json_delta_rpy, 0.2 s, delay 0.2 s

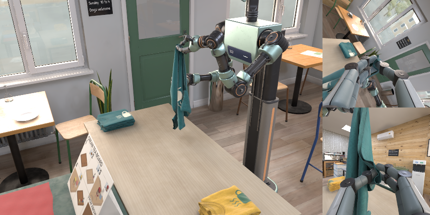R 512 -104 374, 73 63 26, 63 -77 10, 0, tips 0 -5 142, 12 7 144, -12 6 145. L 544 18 627, 32 -90 -28, -51 -42 75, 0, tips 0 5 146, 12 -6 148, -12 -3 146. Base. Camera 1297 1444 1035, -36 -83 -43, -91 42 -4

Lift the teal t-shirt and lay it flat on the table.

{"right": {"position": {"x": 0.5, "y": -7.6, "z": 12.1}, "rotation": {"roll": -3.5, "pitch": 0.1, "yaw": 2.5}}, "left": {"position": {"x": -0.1, "y": 9.4, "z": -3.2}, "rotation": {"roll": 2.3, "pitch": -5.9, "yaw": -2.9}}}
